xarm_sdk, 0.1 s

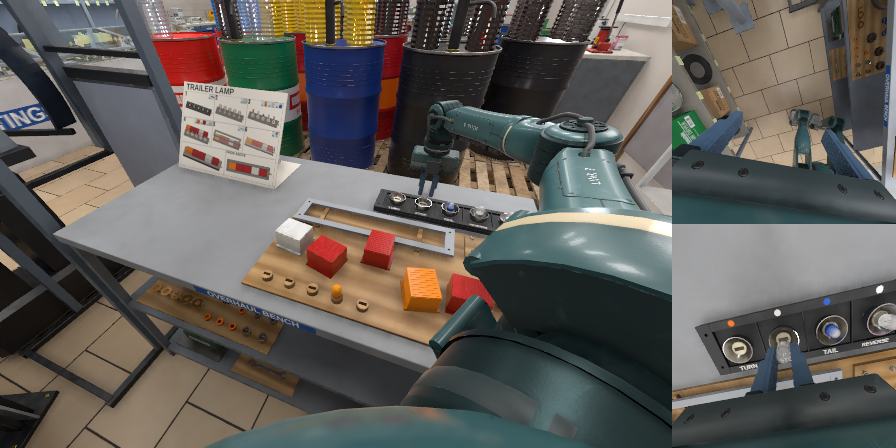R 411 -656 71, -1 0 -100, -87 -50 1, 18. L 401 361 356, 0 -1 -100, 0 -100 1, 110. Base. Head -40 40. Camera 94 -55 482, 58 -49 -65, -64 -77 0
right.set_servo_cartesian([411.3, -655.6, 71.1, 179.5, 0.0, -60.1])
right.set_gripper_position(142)
left.set_servo_cartesian([400.6, 360.7, 356.2, 179.2, 0.0, -0.2])
left.set_gripper_position(850)
base.move(0.0, 0.0, 0.0)
head.move(-40.1, 40.2)

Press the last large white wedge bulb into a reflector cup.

right.set_servo_cartesian([411.2, -655.7, 70.1, 179.5, 0.0, -60.1])
right.set_gripper_position(3)
left.set_servo_cartesian([400.4, 360.5, 356.5, 179.2, 0.0, -0.2])
base.move(-0.1, -0.1, 0.0)
head.move(-40.0, 40.2)
